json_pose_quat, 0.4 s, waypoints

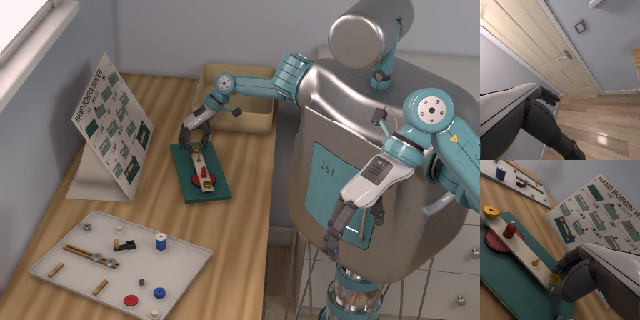R 42 -644 53, 0 0 -100, 93 -36 0, 18, tips 15 30 124, 24 64 126, 7 62 124. L 426 266 504, 0 0 -100, -100 0 0, 96, tips 15 12 123, 21 -106 124, 4 -106 125. Base. Camera 1133 767 1188, -56 -62 -55, -76 65 5
{"right": {"position": [0.042, -0.644, 0.053], "rotation": [0.002, -0.825, -0.565, 0.000], "gripper": 0.018, "thumb": [0.015, 0.030, 0.124], "index": [0.024, 0.064, 0.126], "middle": [0.007, 0.062, 0.124]}, "left": {"position": [0.426, 0.266, 0.504], "rotation": [0.001, 0.707, -0.707, 0.000], "gripper": 0.096, "thumb": [0.015, 0.012, 0.123], "index": [0.021, -0.106, 0.124], "middle": [0.004, -0.106, 0.125]}, "base": [0.000, 0.000, 0.000]}

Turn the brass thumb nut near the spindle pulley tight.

{"right": {"position": [0.043, -0.643, 0.053], "rotation": [-0.002, -0.974, -0.227, 0.001], "gripper": 0.003, "thumb": [0.017, 0.040, 0.121], "index": [0.023, 0.058, 0.124], "middle": [0.006, 0.059, 0.123]}, "left": {"position": [0.426, 0.267, 0.504]}}
